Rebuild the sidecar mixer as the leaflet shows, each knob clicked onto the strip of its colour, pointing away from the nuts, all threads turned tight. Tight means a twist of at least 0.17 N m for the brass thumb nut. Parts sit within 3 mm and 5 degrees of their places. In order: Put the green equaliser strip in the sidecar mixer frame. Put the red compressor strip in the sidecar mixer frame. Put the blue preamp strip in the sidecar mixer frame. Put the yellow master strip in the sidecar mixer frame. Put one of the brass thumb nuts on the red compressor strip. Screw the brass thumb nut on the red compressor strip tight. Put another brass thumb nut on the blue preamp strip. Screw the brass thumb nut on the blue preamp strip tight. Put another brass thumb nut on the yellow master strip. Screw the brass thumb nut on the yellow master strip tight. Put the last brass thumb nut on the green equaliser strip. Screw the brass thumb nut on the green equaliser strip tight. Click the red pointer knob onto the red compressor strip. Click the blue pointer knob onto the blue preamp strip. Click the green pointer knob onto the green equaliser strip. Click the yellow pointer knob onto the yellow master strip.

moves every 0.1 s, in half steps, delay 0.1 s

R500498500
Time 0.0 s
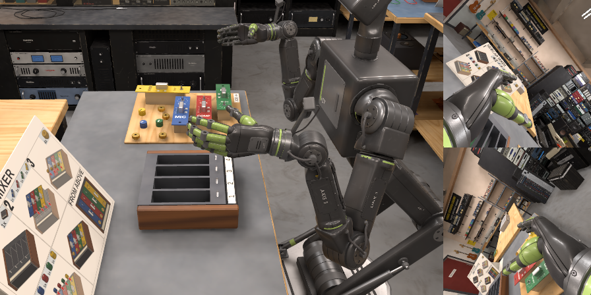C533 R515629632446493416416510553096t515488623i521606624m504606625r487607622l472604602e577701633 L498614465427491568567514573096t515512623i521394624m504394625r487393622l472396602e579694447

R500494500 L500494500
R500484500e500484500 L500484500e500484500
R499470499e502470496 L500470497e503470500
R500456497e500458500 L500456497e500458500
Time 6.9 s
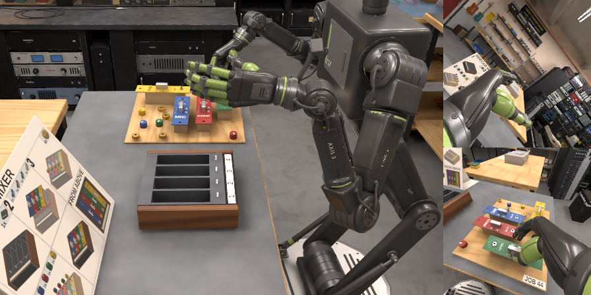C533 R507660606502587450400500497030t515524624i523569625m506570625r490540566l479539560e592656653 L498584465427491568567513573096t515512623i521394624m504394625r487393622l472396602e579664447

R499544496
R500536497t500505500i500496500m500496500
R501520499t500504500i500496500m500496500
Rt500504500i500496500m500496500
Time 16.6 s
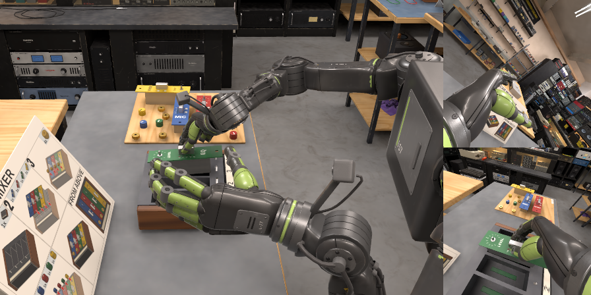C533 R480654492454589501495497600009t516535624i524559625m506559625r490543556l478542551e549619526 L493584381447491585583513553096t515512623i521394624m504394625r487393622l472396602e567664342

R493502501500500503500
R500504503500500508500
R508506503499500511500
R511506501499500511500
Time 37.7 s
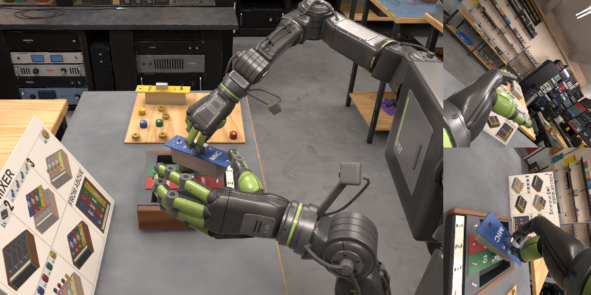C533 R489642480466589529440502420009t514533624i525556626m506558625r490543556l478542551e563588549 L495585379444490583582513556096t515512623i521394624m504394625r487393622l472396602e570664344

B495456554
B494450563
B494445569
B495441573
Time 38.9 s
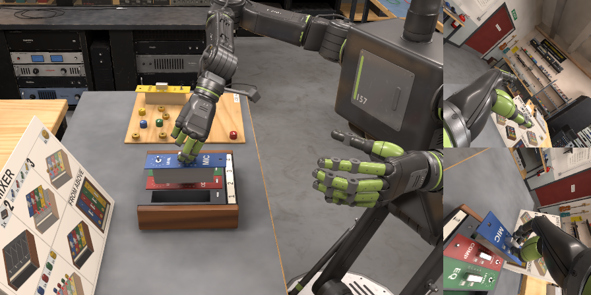C533 R481643468456590504495502400009t514533624i525556626m506558625r490543556l478542551e505588565 L543584389408491537536514592096t515512623i521394624m504394625r487393622l472396602e626664400

B497477529
R506494497 B498487517
hold
hold
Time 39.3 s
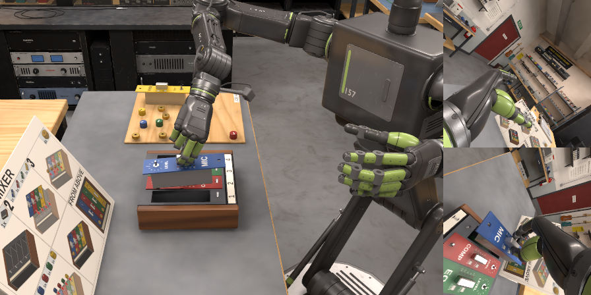C533 R481642466456590499505502400009t514533624i525556626m506558625r490543556l478542551e495588564 L550584392404491528527514595096t515512623i521394624m504394625r487393622l472396602e631664412

hold
hold
hold
hold
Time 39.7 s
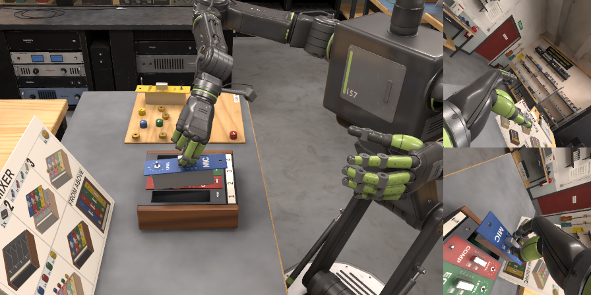C533 R482642465455589500505502400009t514533624i525556626m506558625r490543556l478542551e495588565 L551585391405491528527513595096t515512623i521394624m504394625r487393622l472396602e631664412

hold
hold
hold
R501510507500502500500
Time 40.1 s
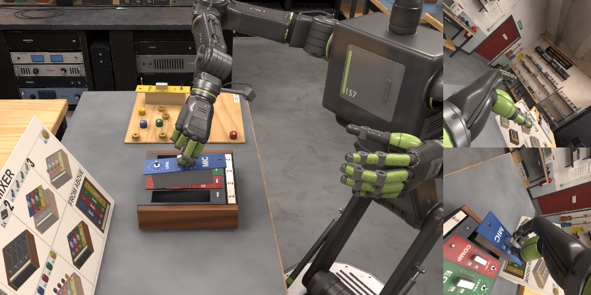C533 R481642465455589500505502400009t514533624i525556626m506558625r490543556l478542551e495588565 L550584392405491528527513595096t515512623i521394624m504394625r487393622l472396602e631664412

R499520514
R498516513499502501500
hold
hold
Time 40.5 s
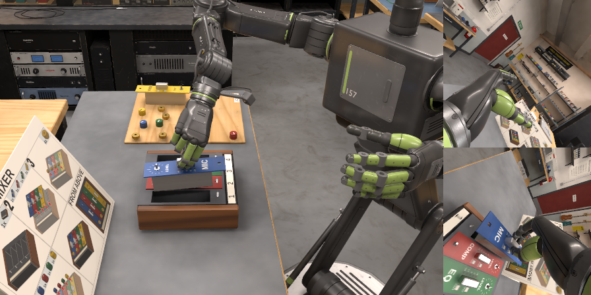C533 R481646467455589500503501400009t514533624i525556626m506558625r490543556l478542551e495590566 L550584391405491528527513595096t515512623i521394624m504394625r487393622l472396602e631664412

hold
hold
hold
R500516497494504497500
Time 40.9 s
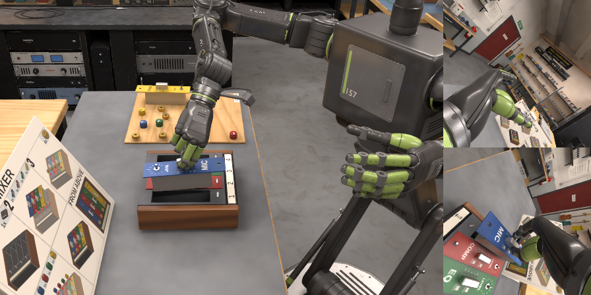C533 R481646467455589500503501400009t514533624i525556626m506558625r490543556l478542551e495590566 L551584391405491528527513595096t515512623i521394624m504394625r487393622l472396602e631664412

R499536493488506495500
R497534497490504495500
R499518501496502498500
R500508500
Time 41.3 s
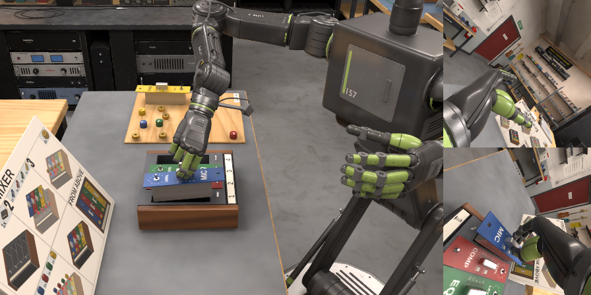C533 R480653466458591496500496400009t514533624i525556626m506558625r490543556l478542551e495595567 L550584391405491528527513595096t515512623i521394624m504394625r487393622l472396602e631664412

R501504499
R496500498
R493500501500500503500
R500504506500500508500
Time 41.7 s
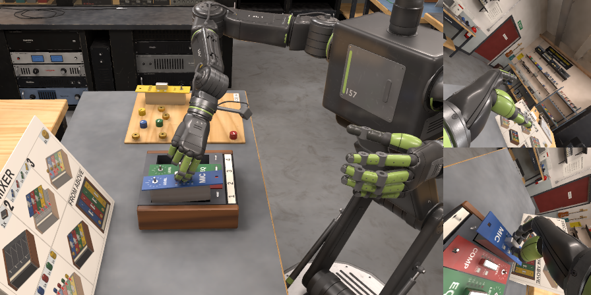C533 R479654465457590496500495400009t514533624i525556626m506558625r490543556l478542551e495596566 L551584391405491528527513595096t515512623i521394624m504394625r487393622l472396602e631664412

R507506507499500511500
R510506502499500511500t503520493i497488495
R511506498500500508500
R509502498
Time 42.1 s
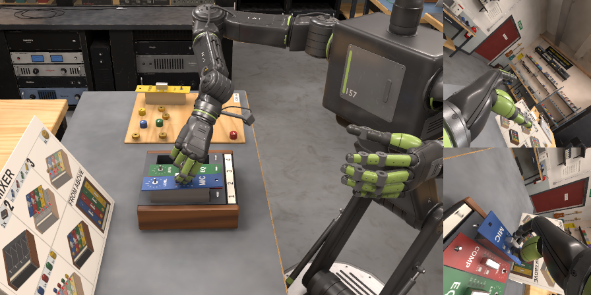C533 R480656466451587495500495400009t514533624i524556626m506558625r490543556l478542551e495598567 L551584391405491528527513595096t515512623i521394624m504394625r487393622l472396602e631664412

hold
hold
hold
R503520503500500503500
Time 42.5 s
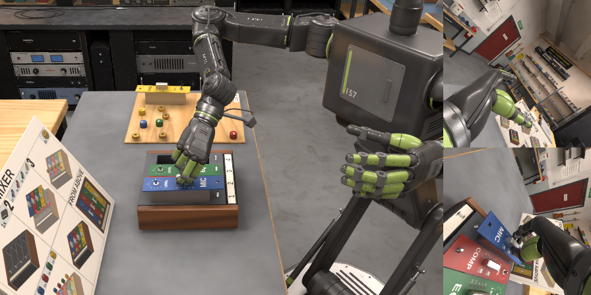C533 R480656465450587495500495400009t514533624i524556626m506558625r490543556l478542551e494598566 L550584391405491528527513595096t515512623i521394624m504394625r487393622l472396602e631664412

R503544503
R503546503e499524493
R501532501t502515496i498491497m500493497e499512493
R504516502t500505499i499497499m500498499
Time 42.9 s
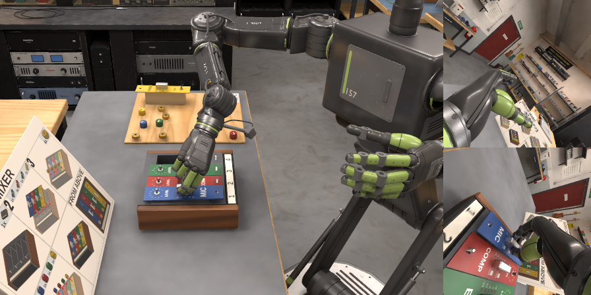C533 R480665466449586496500495400009t515533624i524556626m506558625r490543556l478542551e494603565 L550584391405491528527513595096t515512623i521394624m504394625r487393622l472396602e631664412

Rt500499500i500501500m500501500
Rt500497500i500503500m500504500
Rt500495500i500505500m500505500
Rt501494500i500511500m500507500r500498504l501498503
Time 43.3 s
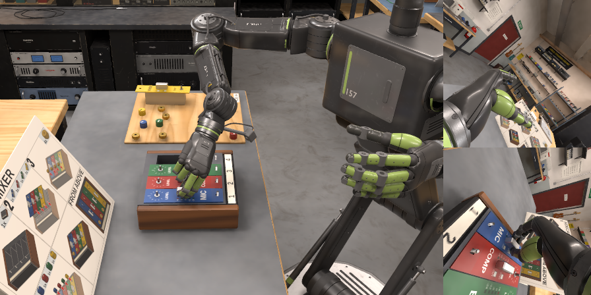C533 R481666465449586495501495400014t514530625i524559626m506560625r490543556l478542551e494603565 L551584391405491528527513595096t515512623i521394624m504394625r487393622l472396602e631664411

R501498501t501498500i499507500m500504500l500499503
Rr500498507l500499504
Rt500502500i500499499r500500504l500499502
Ri500499499r500500504l501498504
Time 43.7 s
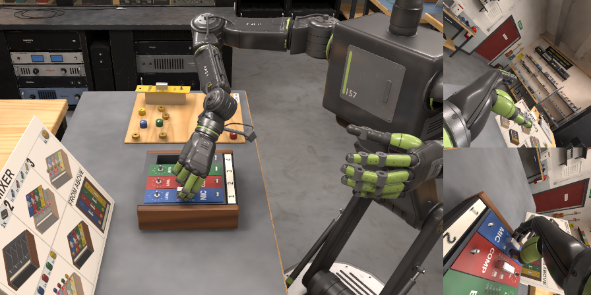C533 R481666466449586495501495400024t515527625i524566626m506565625r490541562l478541555e494603565 L551584391405491528527513595096t515512623i521394624m504394625r487393622l472396602e631664411

hold
Rr500500502l501499503
Rr500500502
R500494503
R498470510496506498500r500499501
R496446525492514497500t500496500i500504500m500504500
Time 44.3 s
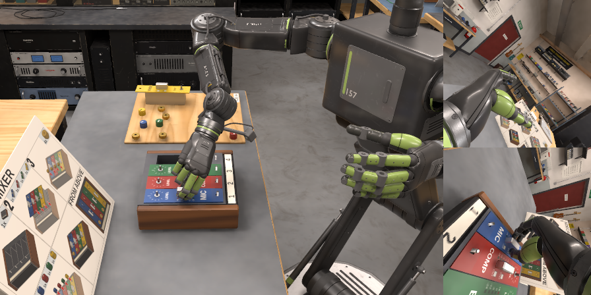C533 R480666466449586495501495400022t515528625i524565625m506565625r490541566l479539559e494603565 L551584391405491528527513595096t515512623i521394624m504394625r487393622l472396602e631664411

R486446562483532493500
R475462595475550487500
R470476613471558486500
R470484616471562486500e546508596
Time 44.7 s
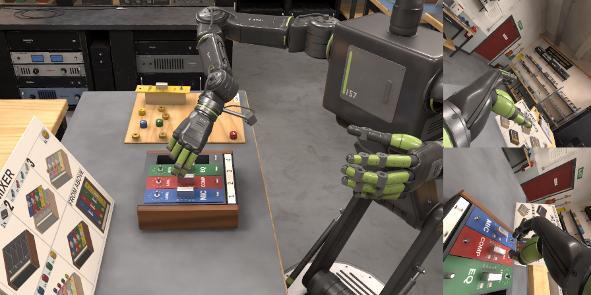C533 R476656481454589496471481406030t515525625i524569625m506569625r490540566l479539559e501604585 L551584391405491528527513595096t515512623i521394624m504394625r487393622l472396602e631664411

R469488615471564486500e549500585
R472490612474564486500
R473492613477564486500
R476494613477566486500
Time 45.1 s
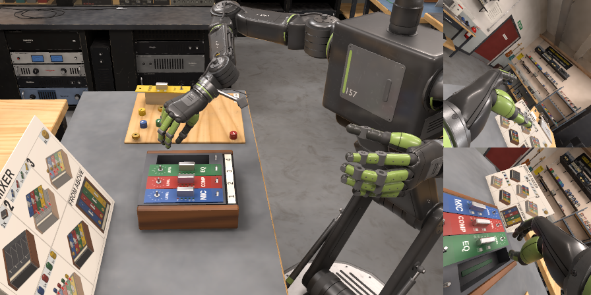C533 R471654504461592496434469431030t515524625i524569625m506569625r490540566l479539559e509604599 L550584392405491528527514595096t515512623i521394624m504394625r487393622l472396602e631664412

R476494613478566488500
R474496615479566486500
R477498615481568485500
R478498616484568485500
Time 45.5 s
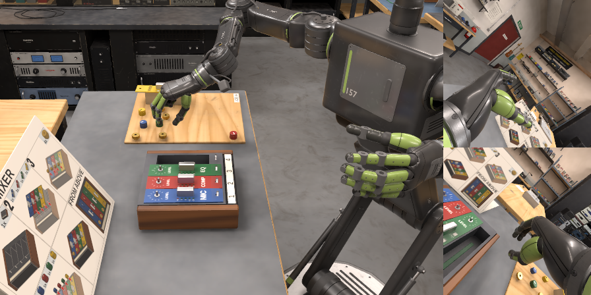C533 R465653529470595496407470478030t515524625i524569625m506569625r490540566l479539559e521602611 L550584392405491528527514595096t515512623i521394624m504394625r487393622l472396602e631664412

R478496616485568486500
R480498615488568487500
R480498615488568487500
R480498615489568485500
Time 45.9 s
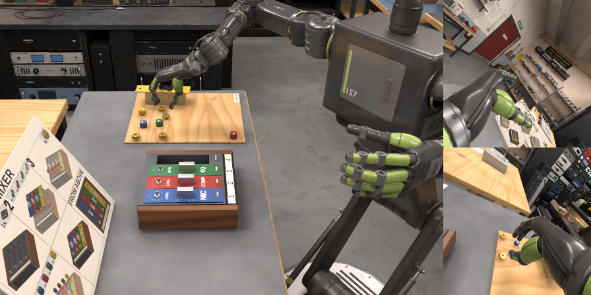C533 R460653555479598498407480531030t515524625i524569625m506569625r490540566l479539559e529600617 L550584392405491528527514595096t515512623i521394624m504394625r487393622l472396602e631664412

R481498614491570487500e508504506
R484500614494570487500e503506503
R486502615495570488500
R486502615496570487500
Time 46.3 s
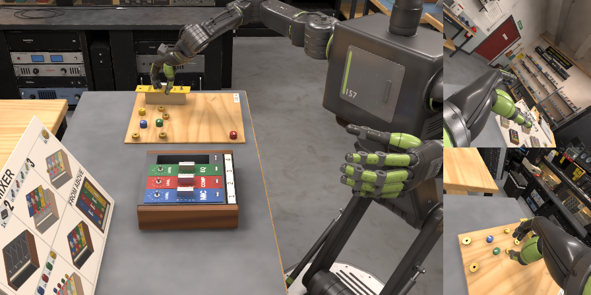C533 R456654581488599498434494575030t515524625i524569625m506569625r490540566l479539559e532601619 L550584392405491528527513595096t515512623i521394624m504394625r487393622l472396602e631664411

R486504615499568487500
R486506610501566489500
R491512592500556492500
R494514568500542494500
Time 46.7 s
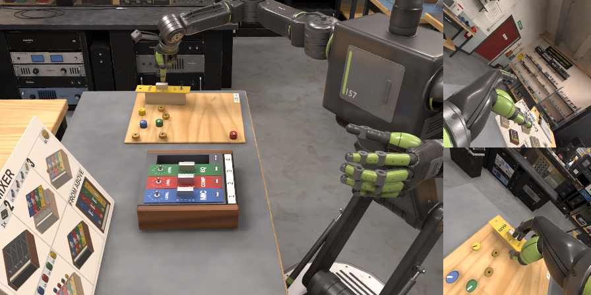C533 R453655606497600499481500598030t515524625i524569625m506569625r490540566l479539559e528601617 L550584392405491528527514595096t515512623i521394624m504394625r487393622l472396602e631664411

R497508535502522496500
R501500510501506499500
hold
hold
